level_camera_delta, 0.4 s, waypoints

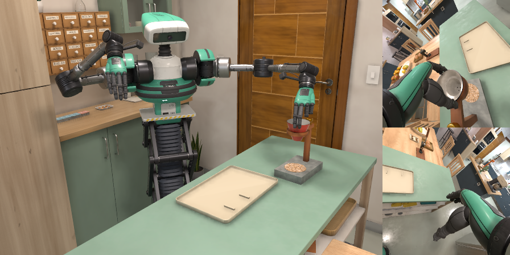R -269 278 1284, 0 100 0, 24 0 -97, 96, tips 15 -12 123, 21 106 124, 4 106 125, -13 107 122, -28 104 102. L 425 432 1341, 1 100 0, 40 0 92, 87, tips 16 4 125, 24 -100 126, 6 -97 125, -10 -42 56, -22 -42 51. Base. Camera 674, -1 31 95, 100 3 0

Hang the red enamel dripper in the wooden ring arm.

R500500500500500500500 L501497500500500500504t500502499i500498500m500497500r500501501l501502502 B500500500
